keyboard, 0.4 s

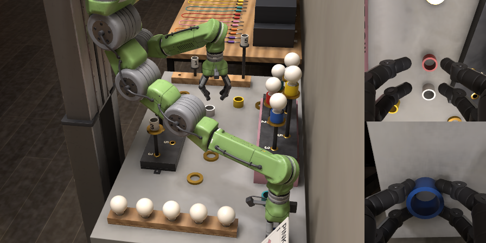R 233 1095 1010, 0 100 0, 18 0 98, 23, tips 19 -19 146, 18 20 146, -18 21 146, -18 -20 146. L 86 931 1564, 0 100 -1, -100 0 1, 35, tips 19 26 147, 18 -25 146, -18 -25 146, -18 26 146. Base. Camera 1121, -2 56 83, 100 4 0

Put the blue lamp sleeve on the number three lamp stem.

R> a2 r19 w6 x14
